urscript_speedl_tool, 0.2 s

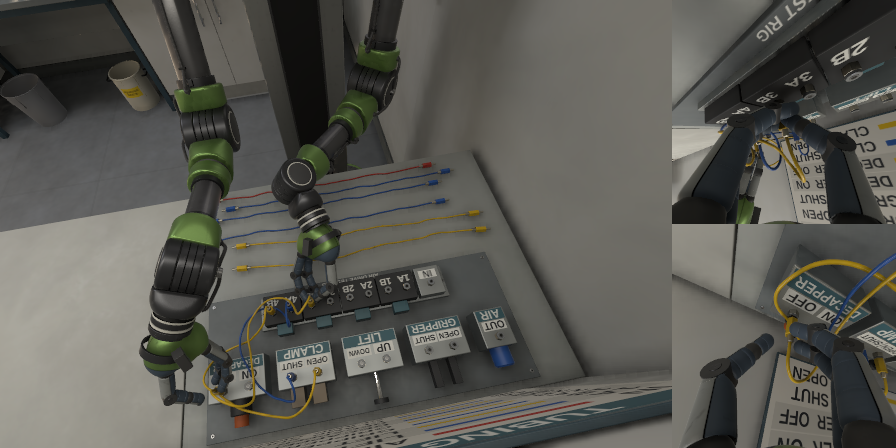R -249 598 15, 18 86 -48, 74 20 64, 19, tips 0 -20 146, 12 15 146, -12 18 147. L -78 636 184, -13 70 -70, 85 -28 -44, 0, tips 0 5 142, 12 7 142, -12 -11 146. Base. Camera 707, -4 87 48, 100 5 0

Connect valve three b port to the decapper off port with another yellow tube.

speedl(in_tool([0.000, 0.000, 0.000, 0.00, 0.00, 0.00]), a=5) # right
rq_move(216) # right
set_thumb([0.000, 0.018, -0.001]) # right
set_index([0.000, -0.004, -0.004]) # right
set_middle([0.000, -0.013, 0.000]) # right
speedl(in_tool([0.000, 0.000, 0.000, 0.00, 0.00, 0.00]), a=5) # left
rq_move(255) # left
set_thumb([0.000, 0.000, 0.000]) # left
set_index([0.000, 0.000, 0.000]) # left
set_middle([0.000, 0.000, 0.000]) # left
set_base([0.000, 0.000, 0.00])
